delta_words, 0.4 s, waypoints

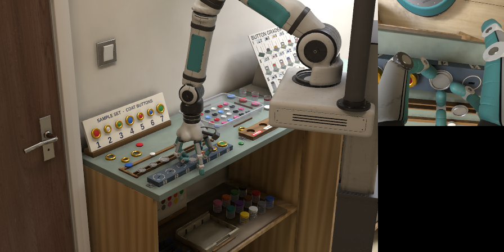R 4 935 1846, 0 100 0, -100 0 -1, 32, tips 0 -24 133, 95 -31 142, 14 19 132, -14 20 132, -95 -31 142. Base. Camera 955, 0 40 92, 100 1 0

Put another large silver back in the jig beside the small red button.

R down 2 tipaway 0 close 15t500502499i501499499m499499499r502498498l499500499 B500500500
